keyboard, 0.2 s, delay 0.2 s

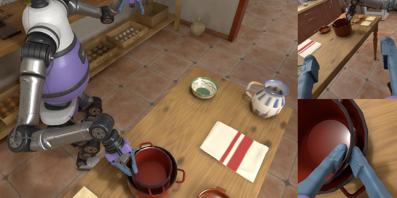R -61 741 332, 43 84 -32, -88 32 -35, 3. L -89 491 1073, 2 21 -98, -100 -5 -3, 100. Camera 868, 0 73 68, 100 0 0

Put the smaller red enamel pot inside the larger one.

R> z15
